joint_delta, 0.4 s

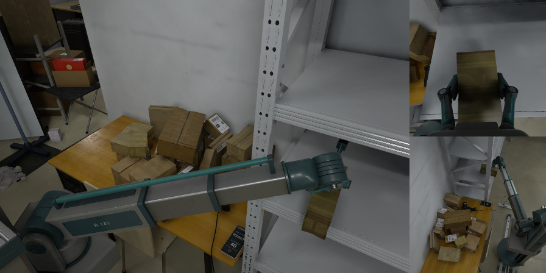R joints 59 105 161 156 38 -81 123, 595 -644 414, 70 0 -71, 0 -100 0, 69. Torso joints 635. Base. Camera -160 -690 1053, 68 46 -58, 54 -84 -3

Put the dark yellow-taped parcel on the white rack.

R479489508508500522510491 B500500500
